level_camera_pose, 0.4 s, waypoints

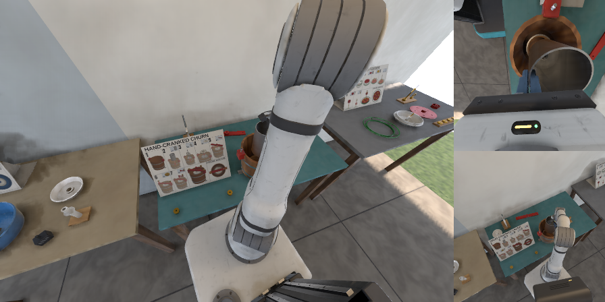R 215 507 494, 0 100 0, -43 0 90, 3. Base. Camera 1564, 0 77 64, 100 0 0
R554627374500600500457500590003 B500500500

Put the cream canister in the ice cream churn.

R554650374499600501457499590000
